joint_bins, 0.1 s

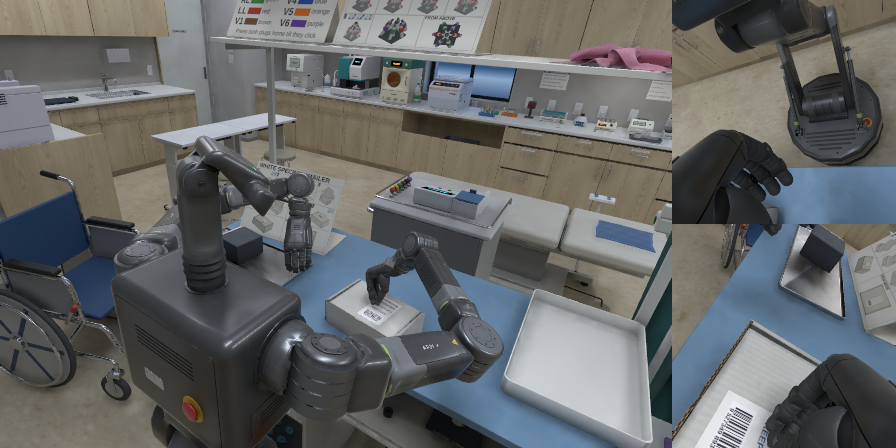R joints 74 31 -67 82 95 -77 -31, 498 -75 101, -13 -5 -99, 18 98 -7, 0, tips 15 41 124, 21 51 126, 4 49 125, -12 51 122, -27 53 109. L joints 90 38 -75 95 112 -104 -86, 419 161 182, 22 14 -97, 82 51 26, 40, tips 15 -20 125, 21 -74 125, 4 -74 126, -13 -75 122, -27 -77 109. Torso joints 309. Base. Camera -324 -454 788, 75 48 -45, 56 -83 4

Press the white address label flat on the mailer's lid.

127 130 124 131 127 132 129 0 128 128 128 128 128 128 128 128 128 128 128 128 128 128 128 128 128 128 128 128 128 128 106 128 128 128 128 128 128 128 128 128 128 128 128 128 128 128 128 128 128 128
